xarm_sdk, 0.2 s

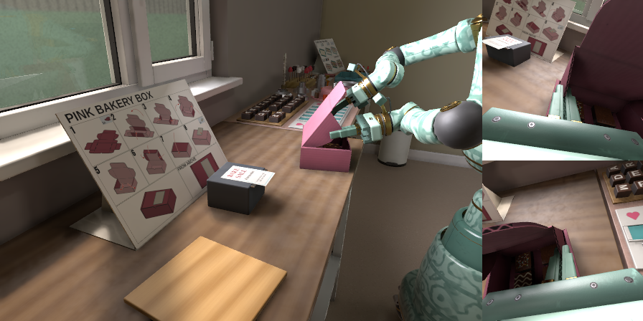R 537 -140 132, 78 -2 -63, -6 -100 -4, 2. L 537 57 114, 96 6 -26, 7 -100 4, 2. Base. Camera 617 1012 425, 19 -90 -39, -98 -20 0
right.set_servo_cartesian([536.7, -140.1, 132.1, -176.6, -50.8, -6.1])
right.set_gripper_position(16)
left.set_servo_cartesian([536.8, 56.7, 114.1, 170.4, -74.5, 13.3])
left.set_gripper_position(15)
base.move(0.0, 0.0, 0.0)

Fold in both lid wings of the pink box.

right.set_servo_cartesian([535.1, -140.6, 130.4, -176.8, -51.7, -5.9])
right.set_gripper_position(0)
left.set_servo_cartesian([534.9, 58.2, 110.4, 170.3, -75.5, 13.4])
left.set_gripper_position(0)
base.move(0.0, -0.2, 0.0)
